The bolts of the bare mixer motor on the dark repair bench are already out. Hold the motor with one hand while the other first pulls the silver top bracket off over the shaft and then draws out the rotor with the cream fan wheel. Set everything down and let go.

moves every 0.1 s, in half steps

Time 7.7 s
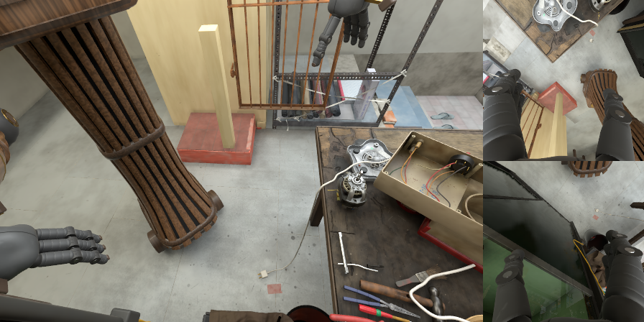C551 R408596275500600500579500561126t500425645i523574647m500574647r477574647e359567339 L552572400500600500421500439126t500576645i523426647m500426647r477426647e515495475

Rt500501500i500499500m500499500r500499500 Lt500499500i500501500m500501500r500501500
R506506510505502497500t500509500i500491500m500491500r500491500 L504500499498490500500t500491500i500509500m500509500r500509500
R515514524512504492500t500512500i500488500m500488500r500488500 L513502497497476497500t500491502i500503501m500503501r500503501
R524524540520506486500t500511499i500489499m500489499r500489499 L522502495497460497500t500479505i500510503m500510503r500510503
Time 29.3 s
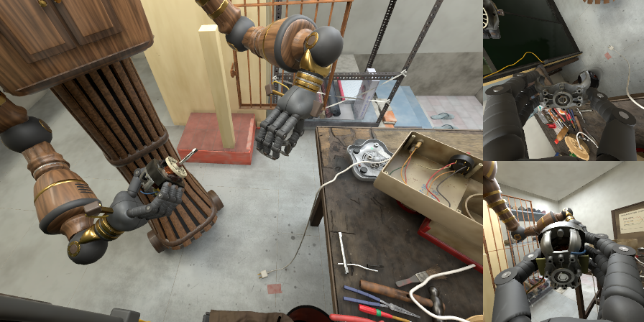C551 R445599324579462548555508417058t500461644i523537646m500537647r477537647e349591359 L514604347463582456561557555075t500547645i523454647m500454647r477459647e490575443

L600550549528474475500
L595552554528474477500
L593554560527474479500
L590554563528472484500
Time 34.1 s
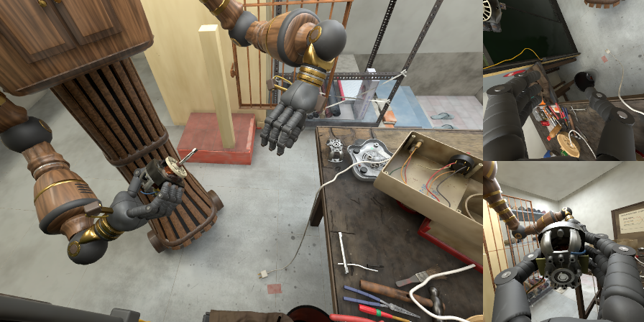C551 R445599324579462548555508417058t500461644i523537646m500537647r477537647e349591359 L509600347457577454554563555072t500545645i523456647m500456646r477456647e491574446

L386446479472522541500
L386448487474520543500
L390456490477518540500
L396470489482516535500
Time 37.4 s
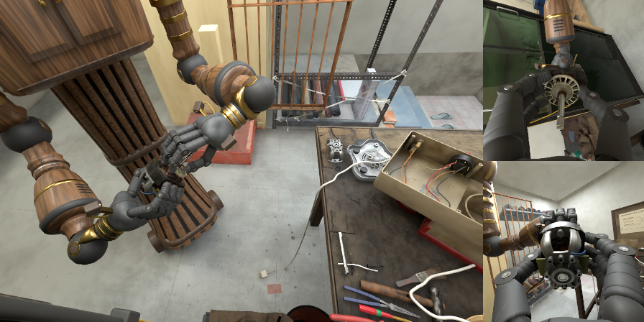C551 R445598324579461548555508417058t500461644i523537646m500537647r477537647e349591359 L453594330421538452528592527050t500532644i523473645m500464646r477471646e449591425

Lt500459481i500520494m500530492r500523493
Lm500531492
hold
Li500518495
hold
L503498503
L505496505
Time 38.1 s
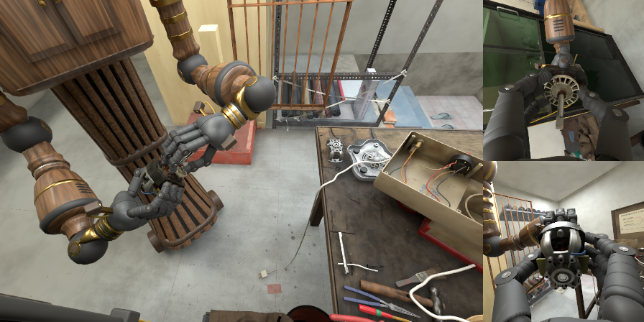C551 R445598324579461548555508417058t500461644i523537646m500537647r477537647e349591359 L454594330421538452528592527049t500532644i523474646m500464647r477471646e450591425

L510492508
L514490509
L518490512
L520490513
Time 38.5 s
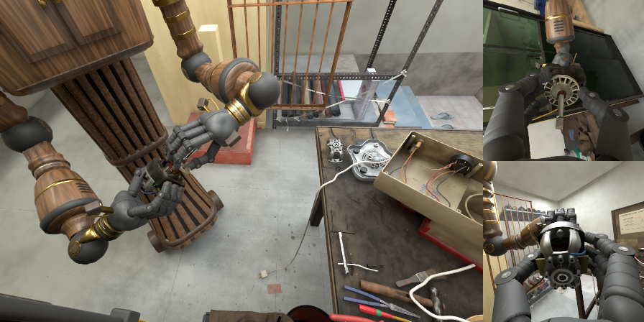C551 R445598324579461548555508417058t500461645i523537646m500537647r477537647e349591359 L456593332421538452528592527049t500532644i523474646m500464647r477471646e453591427

L516490512
L514488509
L518488512
L520488513
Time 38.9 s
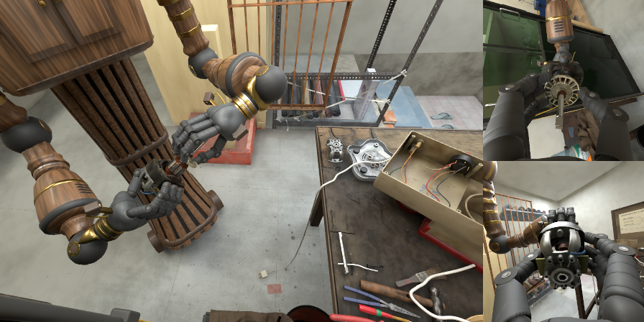C551 R445599324579461548555508417058t500461645i523537646m500537647r477537647e349591359 L460591334421539452528592527049t500532644i523474646m500464647r477471646e458590430

L521486515
L523484517
L527484518
L529484519
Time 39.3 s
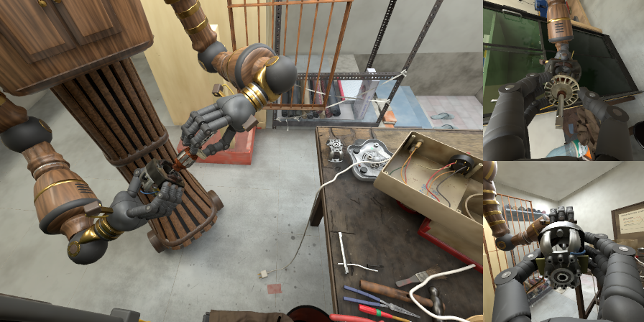C551 R445598324579461548555508417058t500461645i523537646m500537647r477537647e349591359 L466588337421539452529592527049t500532644i523474646m500464647r477471646e466587435

L525486518
L521488515
L516490512
L508492508
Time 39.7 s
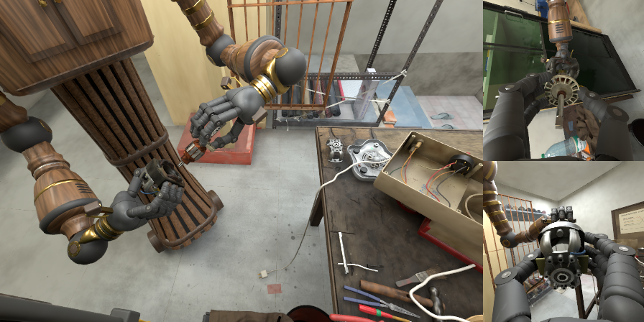C551 R445598324579461548555508417058t500461645i523537646m500537647r477537647e349591359 L470586340421538452528592527049t500532644i523474646m500464647r477471646e473585439

L503496505
hold
hold
hold
L512494501500498502500
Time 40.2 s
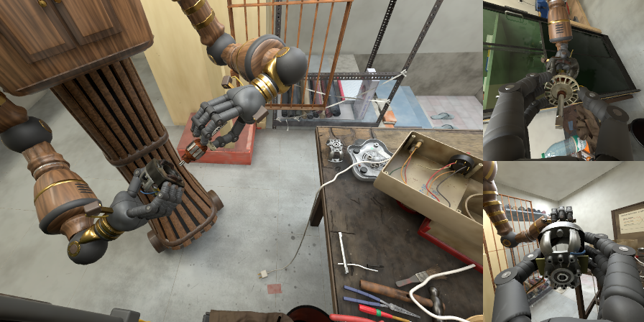C551 R445598324579461548555508417058t500461645i523537646m500537647r477537647e349591359 L471586340421538452528592527049t500532644i523474646m500464647r477471646e473584440

L527490498501492504500
L542488485502484511500
L552490469502474517500
L560496450505464524500
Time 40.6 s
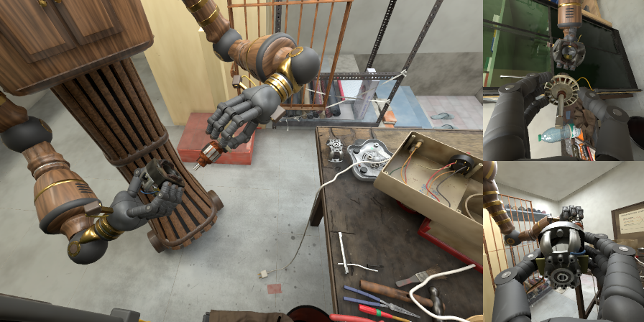C551 R445598324579461548555508417058t500461645i523537646m500537647r477537647e349591359 L481584335426532441515593532049t500532644i523474646m500464647r477471646e479582441

L565502439506458528500
L572506436506456530500
L575508441506456530500
L576512445507456532500
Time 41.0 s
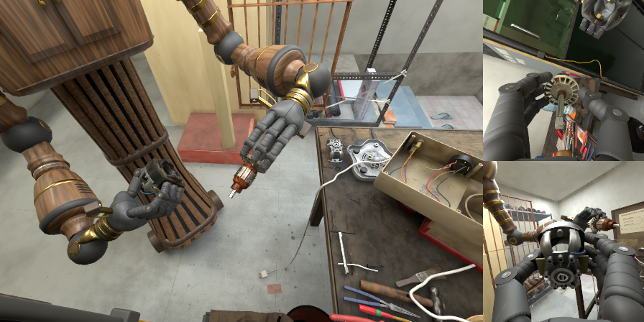C551 R445598324579461548555508417058t500461645i523537646m500537647r477537647e349591359 L498586321442520421482591537049t500532644i523474646m500464647r477471646e480582436

L578518452507456532500
L579524456507456534500
L580528461505456534500
L581534467505458534500
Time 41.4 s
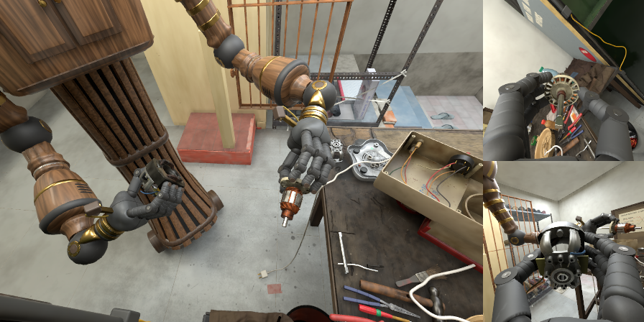C551 R445598324579461548555508417058t500461645i523537646m500537647r477537647e349591359 L516592311466513407448580530049t500532644i523474646m500464647r477471646e480583431

L580538473507458534500t500460482m500531491r500522494
L579542479507458534500
L577548484507458534500
L576552490505458534500
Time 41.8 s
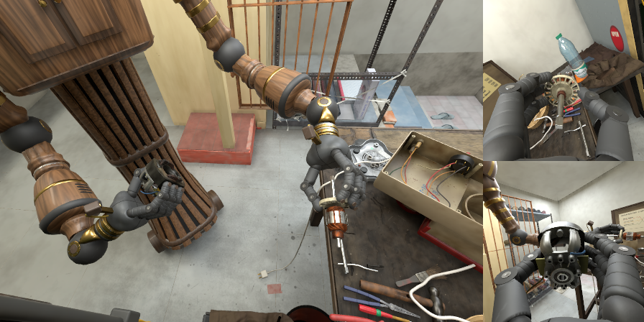C551 R445598324579461548555508417058t500461645i523537646m500537647r477537647e349591359 L535602306493512401422561513049t500532644i523474646m500464647r477471646e480583426

L575556496505456534500
L571562503504456536500
L568566507505458534500
L565570512505458534500
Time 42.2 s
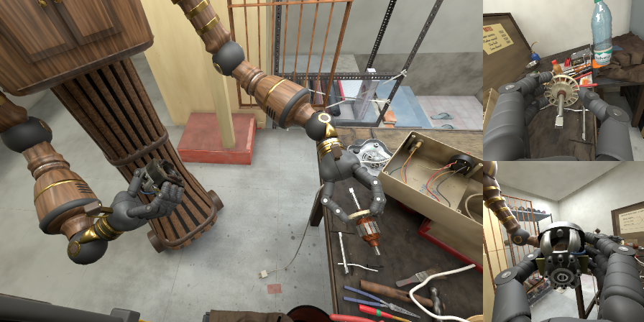C551 R445598324579461548555508417058t500461645i523537646m500537647r477537647e349591359 L551616307520518404409539488049t500532644i523474646m500464647r477471646e480583421

L560572517505458532500
L549576517504464528500
L535576516503470521500
L522574511503480515500
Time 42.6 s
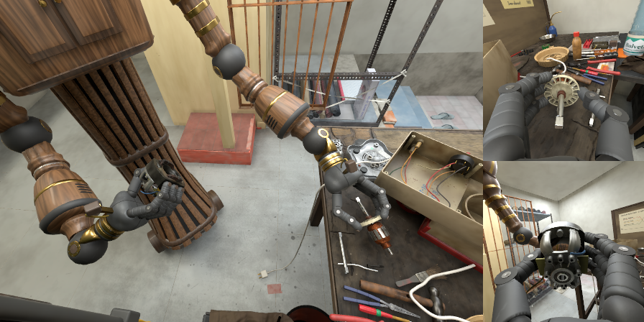C551 R445598324579461548555508417058t500461645i523537646m500537647r477537647e349591359 L562634311539526412409521466049t500531644i523474646m500464647r477471646e480582415

L511568507503490507500
L503556503502496502500
L498546502
Rt500529493r500482495 L500530502
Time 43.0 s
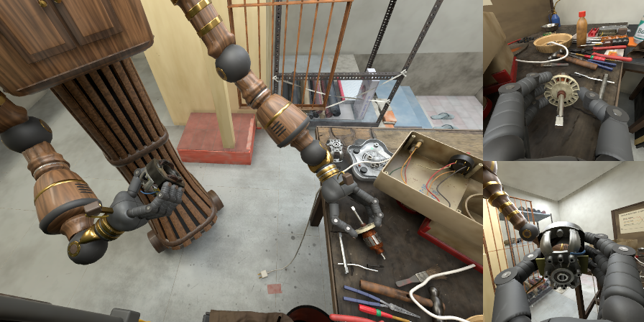C551 R445599324579461548555508417058t500461645i523537646m500537647r477537647e349591359 L563646311541528413409519463049t500531644i523474646m500464647r477471646e484579405

L500516500
hold
L498502502
hold
hold
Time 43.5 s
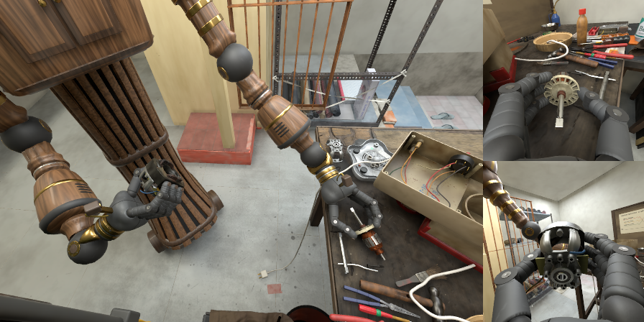C551 R445598324579461548555508417058t500461645i523536646m500536647r477536646e349591359 L563647311541527413409520463049t500531644i523474646m500464647r477471646e485577402

Rt500530493i500483497m500482496 Lt500479494i500509498m500517497r500512498
Lt500501500i500501500m500501500r500501500
Lt500501500i500499500m500499500r500499500
Lt500502500i500498500m500498500r500497500
L498502500t500503500i500497500m500497500r500496500
Lt500507500i500489500m500493500r500491500
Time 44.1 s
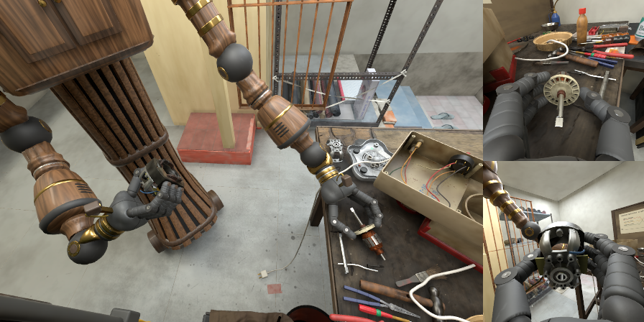C551 R445598324579461548555508417058t500461645i523536646m500536646r477536646e349591359 L563647311541528413409520463056t500535644i523470646m500461647r477468647e485577402

Lt500509500i500485500m500490500r500490500
Li500487500m500495500
Li500495501m500500499
Lt500502501m500503500
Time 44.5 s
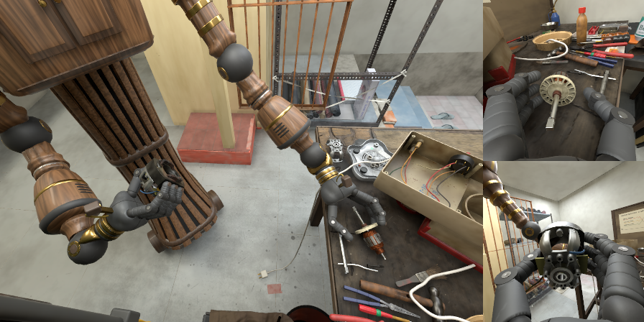C551 R445598324579461548555508417058t500461645i523536646m500536646r477536646e349591359 L563648311541528413409520463070t500542644i523456646m500454647r477459647e485577402

Li500502500m500504500
Lm500504500
Lm500504500
hold
